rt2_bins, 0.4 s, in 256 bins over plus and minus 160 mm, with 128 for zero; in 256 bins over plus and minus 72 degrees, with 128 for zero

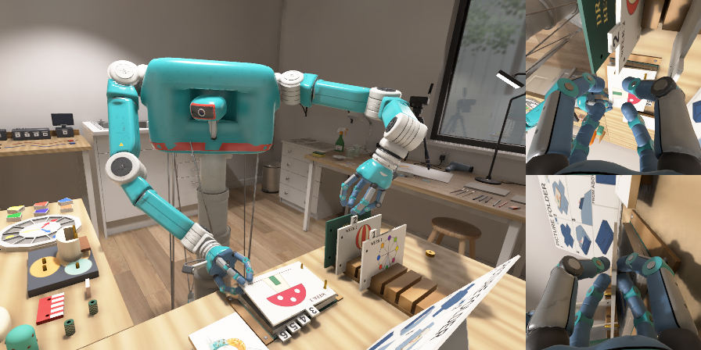R 526 57 45, 85 51 -8, -39 53 -75, 14, tips 0 -14 123, 14 0 122, 0 14 123, -14 0 123. L 468 338 204, -14 -39 -91, 28 87 -42, 30, tips 0 22 123, 21 0 123, 0 -22 123, -22 0 123. Base. Camera 1086 -28 477, -94 20 -29, 19 98 5

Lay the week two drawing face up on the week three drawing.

0 110 118 131 127 127 128 212 128 128 129 128 128 129 128 128 128 128 128 128 86 197 128 146 108 126 194 128 128 128 128 128 128 128 128 128 128 128 128 128 128 128
